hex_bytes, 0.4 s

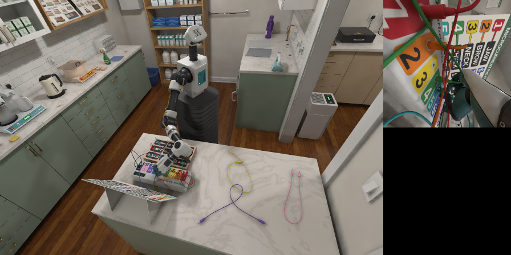R -306 938 645, -76 61 22, -28 0 -96, 0, tips 14 39 106, 19 54 110, 6 45 63, -10 43 56, -22 42 51. Base. Camera 1898, -6 68 73, 100 9 0

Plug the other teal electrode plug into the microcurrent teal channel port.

7958067BE804809805FFF800800800800800800800800800800800800800800800800800800
